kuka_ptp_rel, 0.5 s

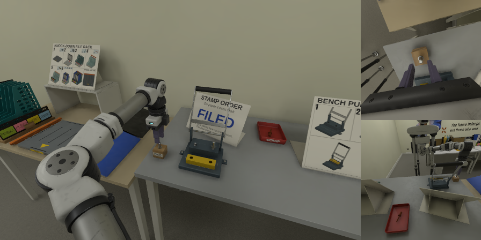R joints -78 102 83 76 80 99 81, 701 373 99, 0 0 -100, 99 16 0, 33. Torso joints 549. Camera 250 41 515, 77 39 -51, 45 -89 0

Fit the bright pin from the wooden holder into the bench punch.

PTP_REL {A1 -0.62, A2 -2.32, A3 1.72, A4 1.95, A5 1.70, A6 -2.45, A7 -0.71}
GRIP(26.4)
